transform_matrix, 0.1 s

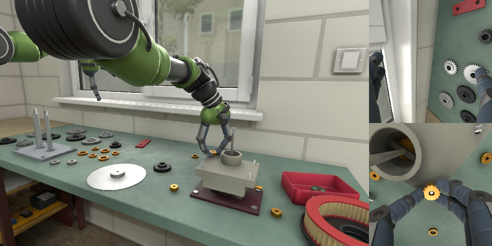R 446 -278 104, -1 1 -100, -63 78 1, 12, tips 0 -16 144, 12 15 146, -12 13 146. L 563 260 288, 69 1 -72, -72 1 -69, 126, tips 0 75 145, 12 -74 147, -12 -74 147. Base. Camera -120 -441 315, 89 41 -21, 42 -91 2
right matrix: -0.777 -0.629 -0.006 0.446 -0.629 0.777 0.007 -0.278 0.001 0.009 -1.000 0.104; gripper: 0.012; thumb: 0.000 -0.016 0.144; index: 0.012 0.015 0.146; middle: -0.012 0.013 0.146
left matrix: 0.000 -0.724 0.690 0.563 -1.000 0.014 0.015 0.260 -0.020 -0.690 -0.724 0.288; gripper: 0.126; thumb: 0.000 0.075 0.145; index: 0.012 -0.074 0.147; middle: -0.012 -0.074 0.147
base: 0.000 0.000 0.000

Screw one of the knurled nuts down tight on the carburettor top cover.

right matrix: -0.881 -0.474 -0.001 0.447 -0.474 0.881 0.003 -0.278 -0.001 0.003 -1.000 0.105; gripper: 0.000; thumb: 0.000 0.013 0.128; index: 0.012 -0.008 0.135; middle: -0.012 -0.009 0.135
left matrix: 0.000 -0.724 0.690 0.563 -1.000 0.013 0.014 0.260 -0.019 -0.690 -0.724 0.288
base: 0.000 0.000 0.001
